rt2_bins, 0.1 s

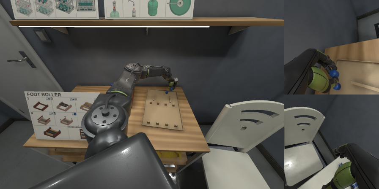R 455 -187 381, 0 0 -100, 100 0 0, 96, tips 15 -12 123, 21 106 124, 4 106 125, -13 107 122, -28 104 102. L 600 534 76, 0 0 -100, -100 -5 0, 14, tips 15 -31 124, 24 -61 126, 6 -60 125, -10 -40 60, -21 -40 54. Base. Head 62 42. Camera 62 75 602, 35 66 -67, 88 -47 0

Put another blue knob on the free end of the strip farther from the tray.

0 128 128 128 128 128 128 0 128 128 128 128 128 128 128 128 128 128 128 128 128 128 128 111 132 132 128 128 117 255 128 128 128 128 128 128 128 128 128 128 127 127 128 128 128 128 128 128 128 128
